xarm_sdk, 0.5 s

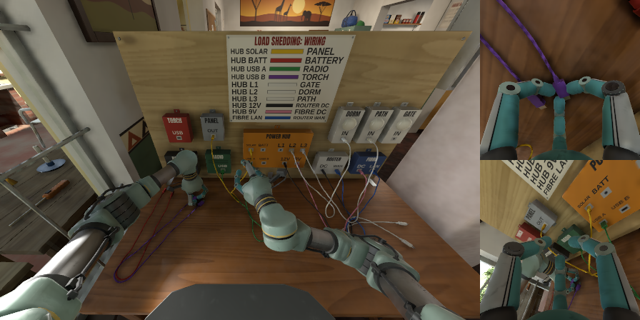R 545 -17 258, 95 32 0, 6 -16 -99, 32, tips 0 -24 147, 21 12 147, -21 12 146. L 622 213 0, 0 0 -100, 55 83 0, 17, tips 0 19 132, 13 -9 131, -12 -8 131. Base. Head 0 36. Camera 114 0 609, 81 0 -59, 0 -100 0
right.set_servo_cartesian([544.9, -16.9, 258.0, -89.8, -9.7, -71.5])
right.set_gripper_position(191)
right.move_thumb(0.0, -23.7, 146.6)
right.move_index(20.6, 12.4, 146.5)
right.move_middle(-20.9, 12.3, 146.3)
left.set_servo_cartesian([621.9, 212.7, -0.2, 179.9, -0.2, 146.3])
left.set_gripper_position(101)
left.move_thumb(0.0, 19.2, 131.9)
left.move_index(12.7, -9.2, 131.1)
left.move_middle(-12.0, -8.1, 130.6)
base.move(0.0, 0.0, 0.0)
head.move(0.1, 36.0)

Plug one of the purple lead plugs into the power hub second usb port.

right.set_servo_cartesian([541.9, -12.1, 258.6, -89.9, -9.2, -71.2])
right.set_gripper_position(193)
right.move_thumb(0.0, -24.4, 146.9)
right.move_index(21.1, 12.4, 146.0)
right.move_middle(-21.3, 12.6, 147.1)
left.set_servo_cartesian([592.6, 210.1, 86.5, 179.7, 0.1, 160.7])
left.set_gripper_position(11)
left.move_thumb(0.0, 12.5, 128.8)
left.move_index(10.6, -1.3, 127.9)
left.move_middle(-8.9, -3.8, 128.1)
base.move(0.1, 0.0, 0.0)
